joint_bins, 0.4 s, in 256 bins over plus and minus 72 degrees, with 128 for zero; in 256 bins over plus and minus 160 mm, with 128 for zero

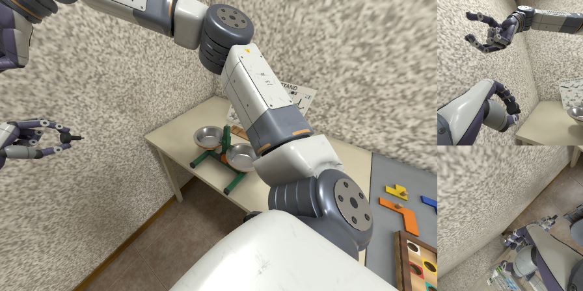R joints 119 24 -94 65 141 -59 118, 639 44 1373, 0 100 0, 39 0 -92, 32, tips 15 23 124, 24 71 125, 6 70 125, -10 40 66, -21 39 59. L joints 62 38 -53 98 104 -25 -8, 608 -3 1165, 14 -82 -55, -57 39 -72, 25, tips 14 -26 124, 23 -66 125, 6 -66 125, -10 -43 56, -22 -42 51. Torso joints 710. Base. Head -47 44. Camera 106 -60 1425, 49 -53 -69, -74 -68 0

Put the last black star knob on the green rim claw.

128 128 128 128 128 128 128 87 128 128 128 128 128 128 128 128 128 128 128 128 128 128 128 141 115 107 134 88 116 78 27 128 128 128 128 128 128 128 128 128 128 128 128 128 128 128 129 128 128 128 128 128
